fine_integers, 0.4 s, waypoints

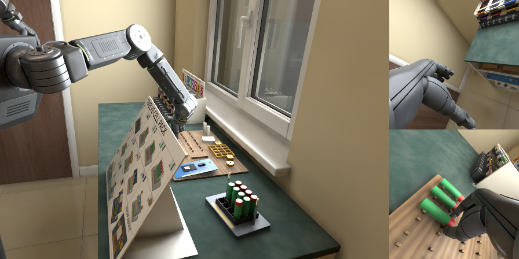R 533 -392 22, 0 0 -100, 83 56 0, 7, tips 12 24 105, 13 51 105, 6 37 59, -8 34 53, -18 33 48. L 446 228 348, 0 0 -100, -100 0 0, 81, tips 13 10 103, 18 -89 104, 3 -90 105, -11 -90 102, -24 -88 86. Base. Camera -478 -746 500, 90 24 -38, 28 -96 6
53265,-39155,2184,14710,27748,20,731,1244,2404,10500,1322,5122,10539,561,3668,5919,-796,3377,5310,-1823,3308,4819,44646,22837,34771,22214,-22195,-25,8060,1260,1035,10330,1775,-8906,10425,338,-8955,10524,-1056,-9011,10210,-2368,-8788,8574,0,0,0

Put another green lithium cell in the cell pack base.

51165,-35941,8352,16248,28086,1017,0,1323,2816,10415,1380,4731,10428,556,3661,5900,-801,3383,5300,-1810,3308,4809,44640,22865,34766,22209,-22190,-16,8060,1260,1035,10330,1775,-8906,10425,338,-8955,10524,-1056,-9011,10210,-2368,-8788,8574,6,-3,1
